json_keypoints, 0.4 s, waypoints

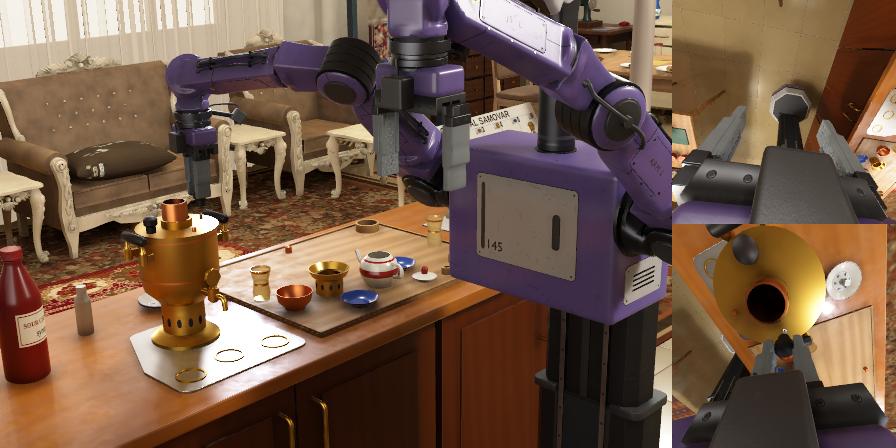R 367 -577 1216, 0 0 -100, -17 -98 0, 24. L 560 170 1409, 0 0 -100, 0 -100 0, 94. Base. Camera 1360 912 1684, -64 -71 -29, -74 68 -3
{"right": {"points": [366.6, -577.1, 1336.0, 370.4, -555.0, 1216.1, 362.7, -598.6, 1216.0]}, "left": {"points": [560.2, 169.6, 1529.3, 560.4, 112.7, 1409.2, 560.4, 226.7, 1409.3]}, "base": [0.0, 0.0, 0.000]}

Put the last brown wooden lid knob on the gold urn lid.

{"right": {"points": [366.8, -577.6, 1324.2, 368.5, -567.3, 1204.2, 365.0, -587.4, 1204.2]}, "left": {"points": [560.3, 169.7, 1529.2, 560.5, 112.8, 1409.1, 560.5, 226.8, 1409.2]}}
